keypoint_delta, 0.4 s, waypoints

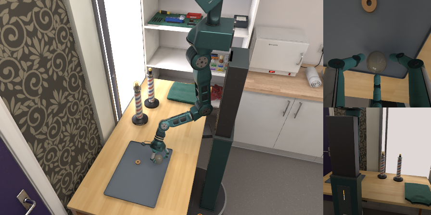R -35 1215 957, 0 100 0, 55 0 83, 67, tips 0 -42 152, 36 21 153, -36 21 153. Base. Camera 1271, -1 64 77, 100 1 0

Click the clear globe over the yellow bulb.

R500512501505500505494501491t500504500i498499500m502499500 B500500500
